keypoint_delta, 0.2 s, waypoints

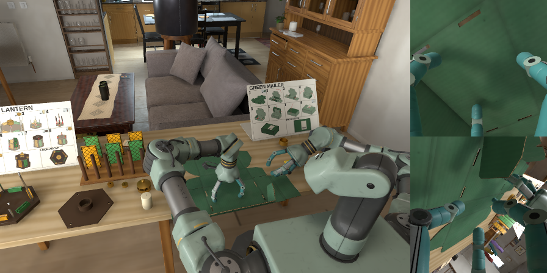R 292 710 812, -77 63 -10, -63 -77 -7, 44, tips 0 -30 147, 26 15 147, -26 15 147. L 91 775 754, -2 100 4, -26 -4 96, 109, tips 0 64 146, 54 -31 147, -51 -33 147. Base. Camera 1605, 1 56 83, 100 -1 0

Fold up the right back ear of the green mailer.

R488503556514509525511523539i501500499m500500500 L502509473499501501503498492t500500500i500500500m496501499 B500500500
